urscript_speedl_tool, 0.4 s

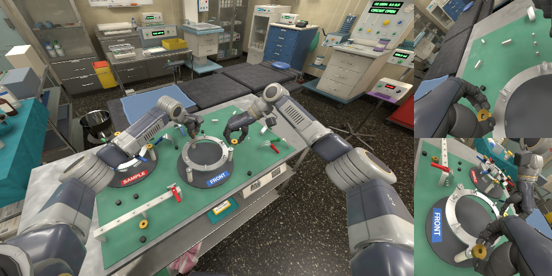R 118 462 476, 0 100 0, -100 0 8, 19, tips 15 31 124, 24 66 125, 6 63 125, -10 42 57, -22 41 51. L -64 498 557, 0 100 0, -44 0 -90, 16, tips 21 -33 124, 23 -61 124, 6 -65 125, -10 -40 57, -22 -41 52. Base. Camera 605, 0 68 73, 100 0 0

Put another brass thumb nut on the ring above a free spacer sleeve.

speedl(in_tool([0.001, 0.018, -0.006, 0.00, -0.01, -0.14]), a=5) # right
rq_move(244) # right
set_thumb([0.001, -0.008, 0.002]) # right
set_index([0.000, 0.003, 0.000]) # right
set_middle([-0.001, 0.002, 0.000]) # right
set_ring([0.000, 0.002, -0.001]) # right
set_little([0.000, 0.000, 0.000]) # right
speedl(in_tool([-0.003, 0.002, -0.001, -0.01, -0.01, 1.33]), a=5) # left
rq_move(255) # left
set_thumb([-0.003, 0.002, 0.000]) # left
set_index([0.001, -0.005, 0.000]) # left
set_middle([0.000, 0.003, 0.000]) # left
set_ring([0.000, -0.003, -0.002]) # left
set_little([-0.001, -0.003, -0.002]) # left
set_base([-0.001, -0.001, -0.001])
